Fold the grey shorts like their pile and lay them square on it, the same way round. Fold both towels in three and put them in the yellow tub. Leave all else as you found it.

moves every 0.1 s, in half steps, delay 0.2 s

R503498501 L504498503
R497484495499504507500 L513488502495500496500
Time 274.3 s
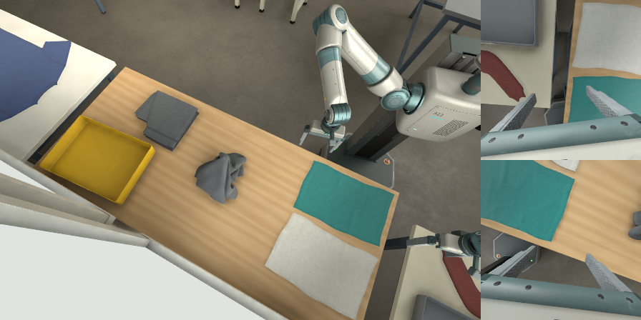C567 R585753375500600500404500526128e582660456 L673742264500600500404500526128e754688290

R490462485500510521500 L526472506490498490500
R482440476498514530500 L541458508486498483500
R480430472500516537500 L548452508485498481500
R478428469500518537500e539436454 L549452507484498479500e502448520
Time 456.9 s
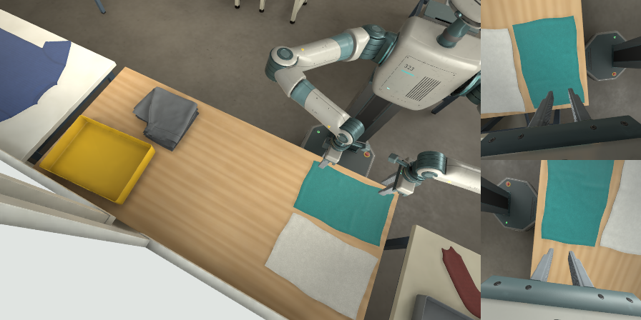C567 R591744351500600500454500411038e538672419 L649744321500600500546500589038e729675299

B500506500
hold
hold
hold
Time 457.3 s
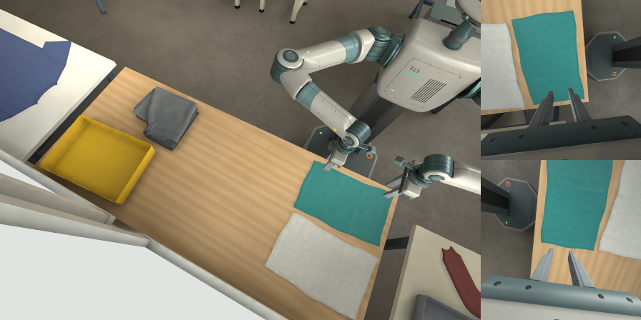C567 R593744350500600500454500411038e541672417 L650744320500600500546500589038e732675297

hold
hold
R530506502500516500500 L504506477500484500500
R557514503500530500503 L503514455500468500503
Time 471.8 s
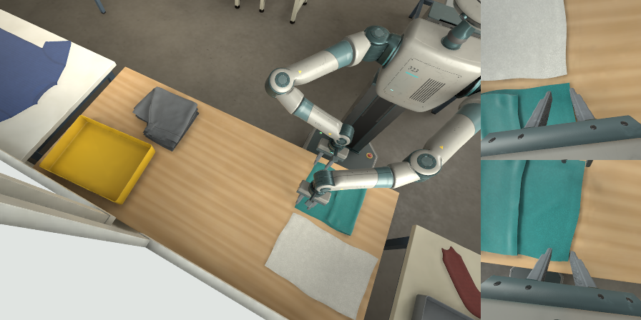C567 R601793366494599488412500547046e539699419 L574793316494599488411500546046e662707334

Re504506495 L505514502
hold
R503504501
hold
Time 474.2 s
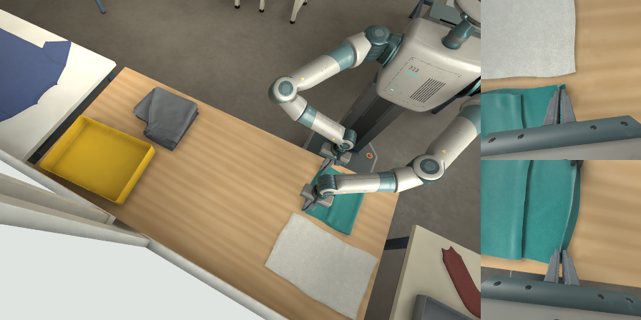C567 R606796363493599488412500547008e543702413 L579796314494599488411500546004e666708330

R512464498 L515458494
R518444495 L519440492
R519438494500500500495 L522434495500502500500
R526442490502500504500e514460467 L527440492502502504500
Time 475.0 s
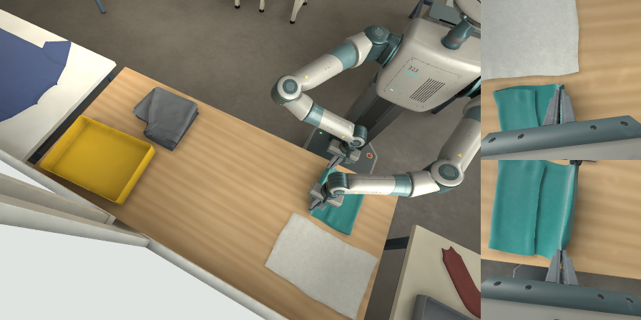C567 R613782360490599489412496547005e546693405 L586781310490599489412496547004e676699319

R549476478509502516500 L551474477509502516500e580492450
R553482476510502518500 L555480475510502518500
R555484475509502520500 L558484473511502519500
R553494476510504522500 L556492474511504521500
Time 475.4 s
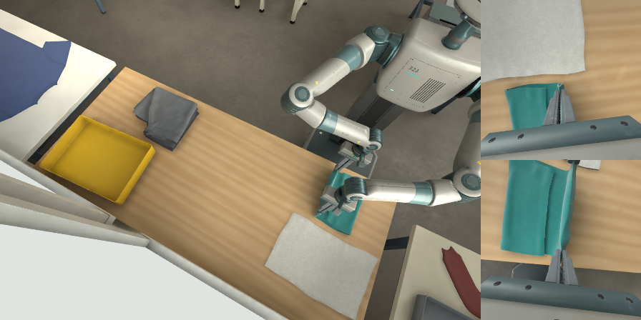C567 R620778357483598494413488548005e556690392 L593777307483598493413488548004e689697310

R551502477511504524500 L556504477512504523500
R550512479511504524500 L554510477512504523500
R549514478511504524500 L551514477512504523500
R546522480511504524500 L548522479512504526500
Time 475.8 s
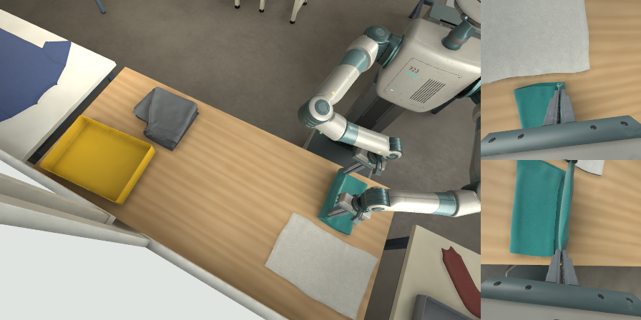C567 R630778351468595502417472548005e572690377 L604777301469595501417472548004e707700303

R541528482512504526500 L542532481512504526500
R537536484512502526500 L539538483513504527500
R534536486512502526500 L535538485513504525500
R527536487510502522500e589530467 L529536486512504523500e563554507
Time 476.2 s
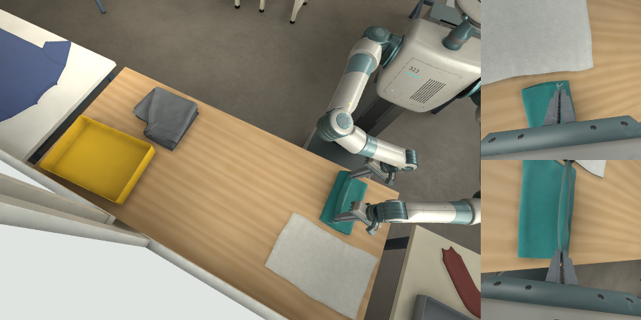C567 R636783348457590509423458548005e589694367 L610782298457590508422459548004e723709300

R522530490509504520500 L524534489511502519500e548546508
R518530495509502516500 L519532492508502519500e540544510
R514526497508502514500 L516530496507502517500e534542511
R508518498504500511500 L511520496
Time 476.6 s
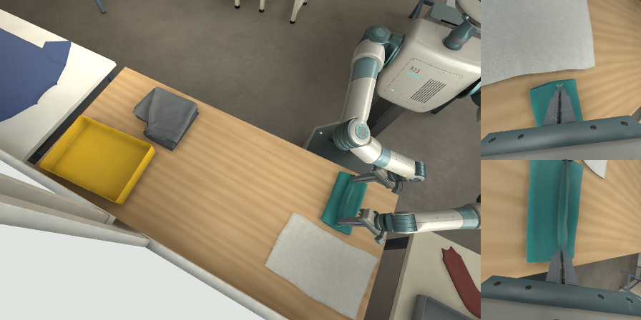C567 R641789346445582516430445546004e603699361 L615789295446583516430445546004e733717301

L504508500
R501502502499500503500 L501502502501500502500
hold
L499498503
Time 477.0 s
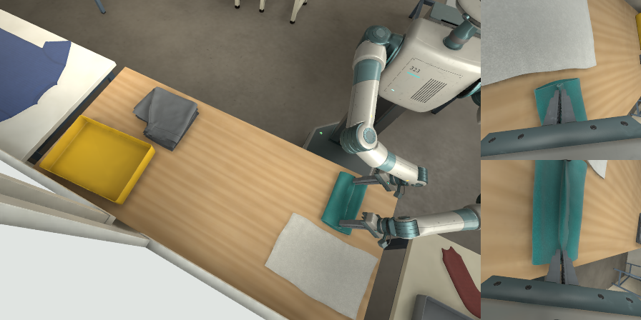C567 R642791345442580517432441545004e608701360 L616791294443580517432442545004e736720302

hold
hold
R496498502 L497498504
R495498503 L496498505
hold
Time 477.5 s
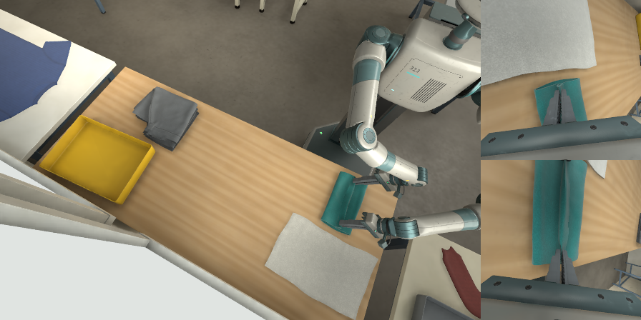C567 R642791345443580517432442545004e608701360 L616791294443580517432442545004e736720302

hold
R497498504
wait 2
R499498503500500500521 L497496504500500500522
R499496503
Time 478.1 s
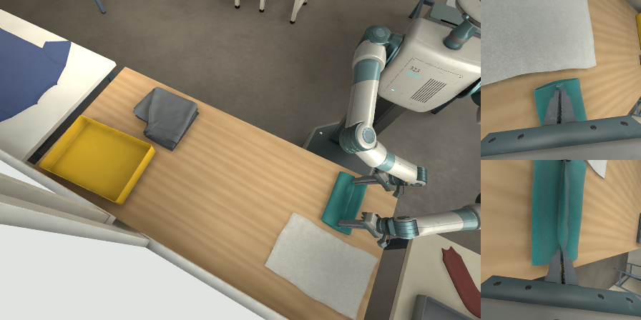C567 R641791345443580517432442545004e607701360 L616791295443580517432442545004e736720302

hold
hold
hold
hold
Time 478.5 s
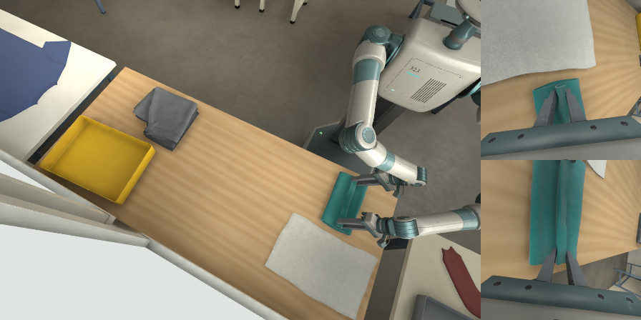C567 R641791345443580517432442545025e607701360 L616791295443580518432442545026e736720302

hold
R513484495497500495507 L513482495498500496506
R528468489495498491513 L528466489495498491512
R539454483495498487500 L540452481493498488500
R539452483494498485505 L540452485491498484505
R526462488489498476500 L525462491489498476500
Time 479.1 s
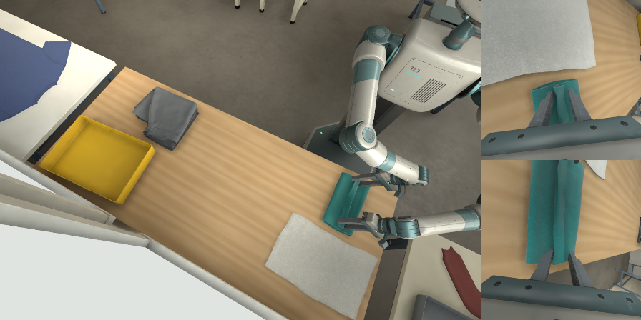C567 R644787343446583515430445546038e607698360 L619787293446583515430445545038e738716300

R510474492487496468505 L510474501487496468505
R499484498485496460500 L498484505485496460500
R494488501484496458504 L493486508484496458505e407442496
R496486502483496457500 L495486507483496457500
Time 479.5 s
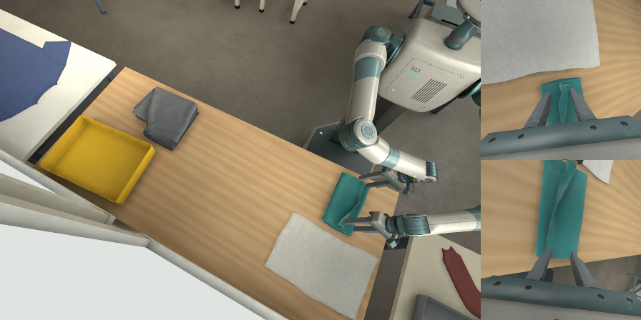C567 R648782341457590509423458547048e598695363 L623782291457590510423458547048e733708298

R498486501484496458505e400502550 L498484505483494457505
R500484500484494458500e401508556 L499482507483494457500
R498484501485494460500e405508559 L498482505482494459500
R498488501489496472500e429510545 L498488505489496472500
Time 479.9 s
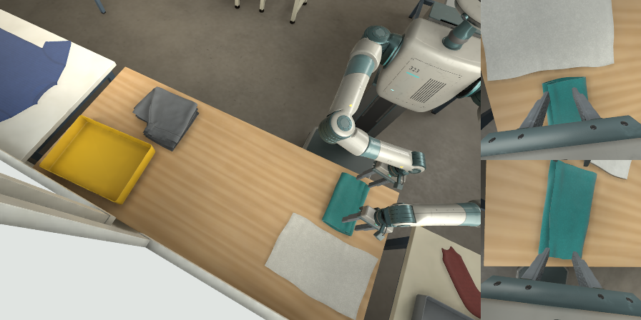C567 R647780341483599498413486548057e581695371 L622780292483599498413486548058e717698300

L500494504494498485500
hold
hold
L503498501
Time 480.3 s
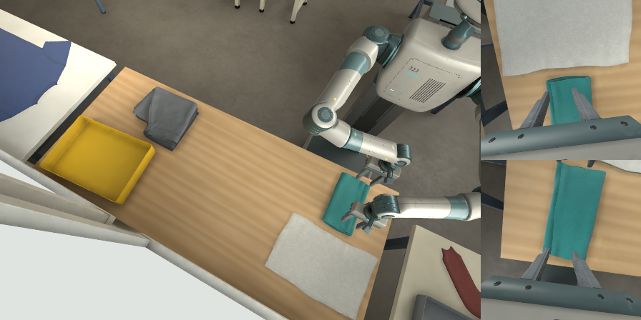C567 R647778341496600492411500546057e573696377 L621778293496600493411500546058e708695302

R499504503502502499500 L499504503
R495534503509502495500 L495532503509502495500
R493564499516504491500 L493562504516504491500
R493576499 L495574503
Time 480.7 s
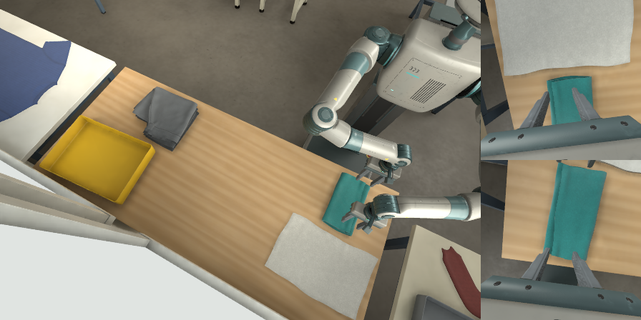C567 R647779341496600493412499547057e573697377 L621779293496600493411500547058e707696302

R496566500 L496566502507502496500
R501554502501500497500 L501554502e481532511
R502546504 L502546504
R502532504 L502532504
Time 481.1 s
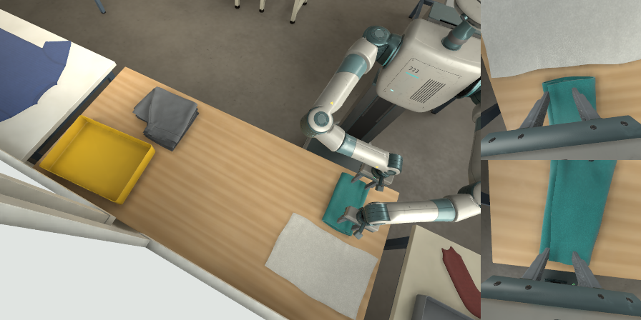C567 R646792340500600500412500548057e573706378 L620792293500600500412500548058e703704305

hold
hold
hold
R501510502500500500490 L501508502502500499490
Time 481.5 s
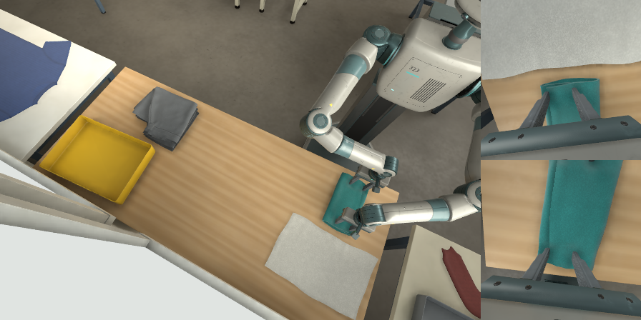C567 R646795341500600500412500548057e573708379 L620795293499600499412500548058e702705305

hold
hold
hold
R501510502502500499490 L503508501500500500490
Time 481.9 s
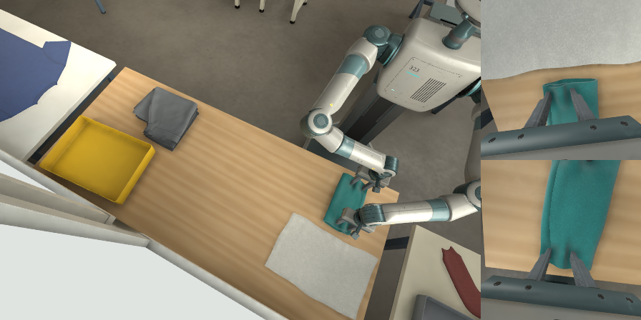C567 R646795341500600500412500548048e573708379 L620795293500600500412500548048e702705305

hold
R499510503500500500490 L503508501499500498490
hold
R499510503500500500490 L503508501499500498490
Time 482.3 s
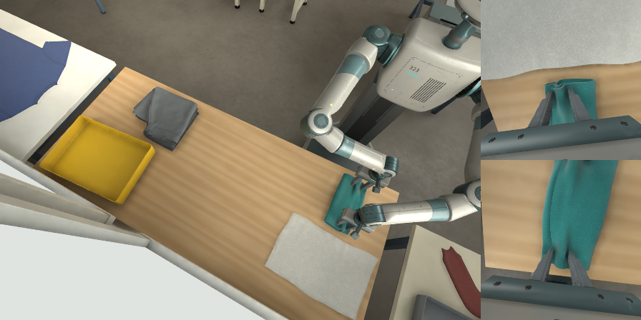C567 R646795341500600500412500548030e573708379 L620795293499600500412499548030e702705305

hold
R501512502502500499490 L504508500500500500490
R501512502502500499490 L504508500500500500490
R502512504500500500493 L504508500500500500492
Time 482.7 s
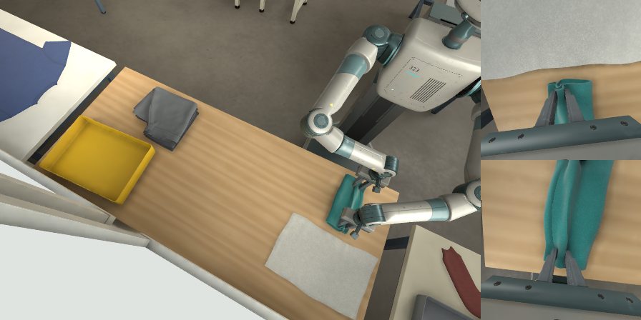C567 R646795341499600500412499548016e573708379 L620795293500600500412500548017e702705305

hold
R502512504500500500493 L503508501500500500492
R502512504502500499493 L503510501501500497492
R502512504501500497493 L503510501501500497493
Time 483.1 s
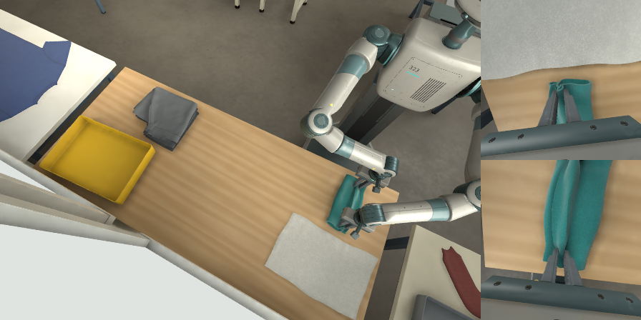C567 R646795341499600500412499548013e573708378 L620795293499600500412500548015e702705305

R502512504501500497493
R500512504500500500494 L503510501500500500500
R502512504500500500500
hold
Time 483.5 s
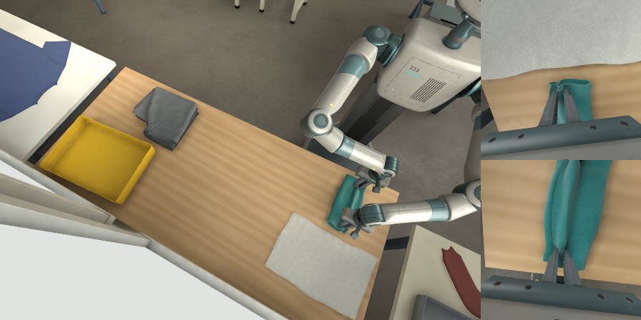C567 R646795340500600500412500548013e573708379 L620795293500600500412500548015e701705305

hold
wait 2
R502482504 L503480501
R502452504 L503450501
R501426502e491448496 L503424501
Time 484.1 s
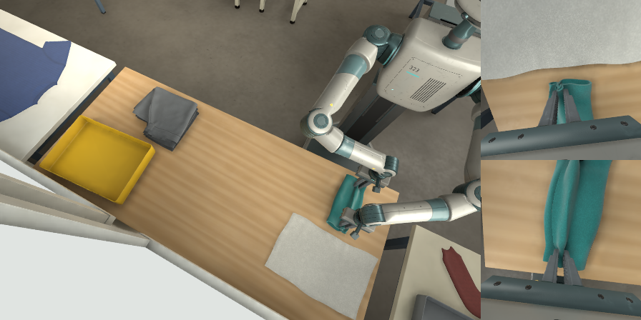C567 R646794341499600500412500548012e573708379 L620795293500600500412500548015e702705305

R502410504 L504408503
R502408504 L502404504e503446494
R503408505 L502406504e500444496
R499410503 L501410502
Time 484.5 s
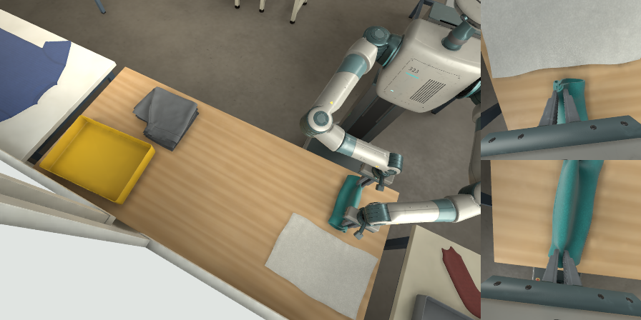C567 R646781341500600499412500548012e571698378 L621781293500600500412500548014e704698303

R501410502 L501412502
R501412502 L501410502
R501416502 L501414502
R501440502 L501438502
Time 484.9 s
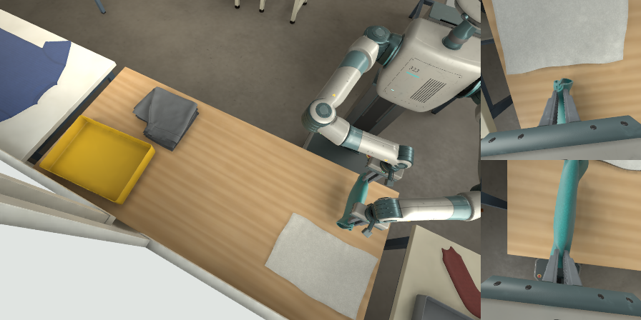C567 R646768341500600500412500548012e571688378 L621768293500600500412500548014e705688302

hold
hold
hold
hold
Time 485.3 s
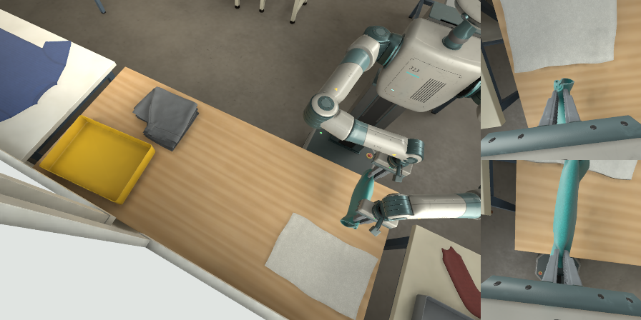C567 R646758341500600500412500548012e570684378 L621758293500600500412500548014e705685302

hold
hold
R502500504
R502500504
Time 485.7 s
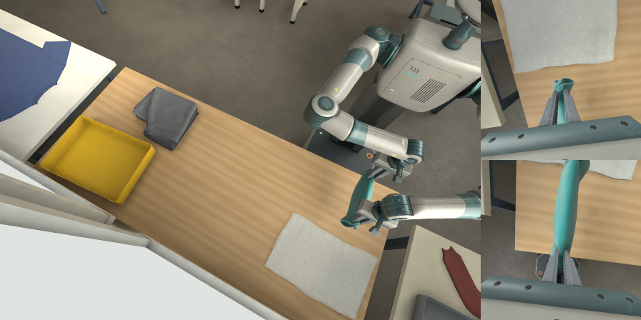C567 R646758341500600500412500548012e570684378 L621758293500600500412500548014e705685302

L503500501
hold
hold
hold
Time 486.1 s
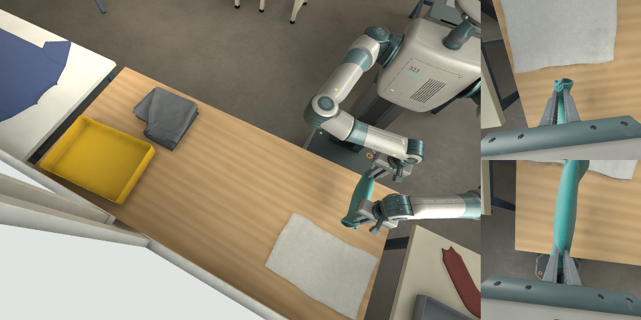C567 R646759341500600500412500548012e571684378 L621758293500600500412500548014e705685302

hold
hold
hold
R478486501500486500500 L506486494500484500500
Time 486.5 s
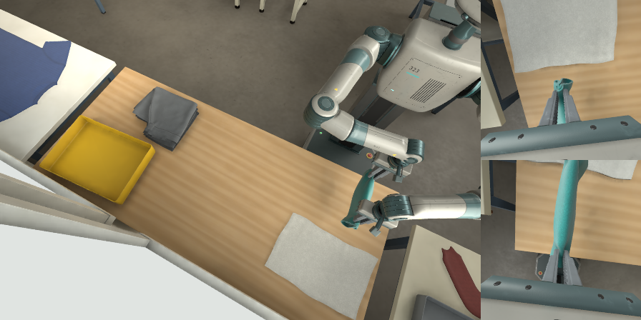C567 R646759341500600500412500548012e571684378 L621759293500600500412500548014e705685302

R454476500500470500500 L510474485500470500500
R435466497500458500500 L514464476498458501500e504480498
R430464497500454500500 L514464476500454500500e504476500
R430464497500452500500 L514464476500452500500e504478500
